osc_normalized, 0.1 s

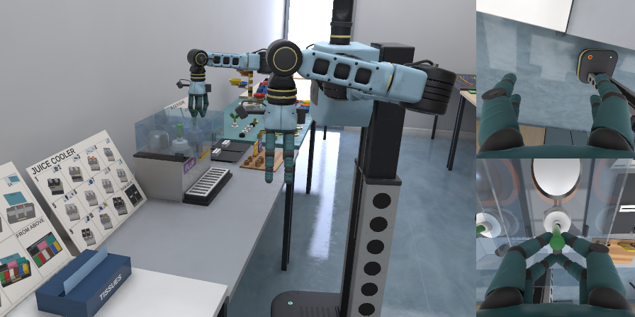R 543 -286 288, 0 0 -100, -20 -98 0, 8, tips 19 -10 131, 19 14 131, -19 7 128, -19 -5 128. L 236 528 377, 0 0 -100, 0 -100 0, 112, tips 19 66 131, 19 -66 131, -19 -66 131, -19 66 131. Base. Camera 259 1354 677, 7 -94 -33, -100 -8 2

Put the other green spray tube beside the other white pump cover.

[-0.004, -0.004, -0.010, -0.021, 0.007, 0.014, 1.00, 0.000, 0.000, 0.000, 0.000, 0.000, 0.000, 0.000, 0.000, 0.000, 0.000, 0.000, 0.000, 0.000, 0.000, 0.000, 0.000, 0.000, 0.000, -1.00, 0.000, 0.000, 0.000, 0.000, 0.000, 0.000, 0.000, 0.000, 0.000, 0.000, 0.000, 0.000, 0.000, 0.000, 0.000]
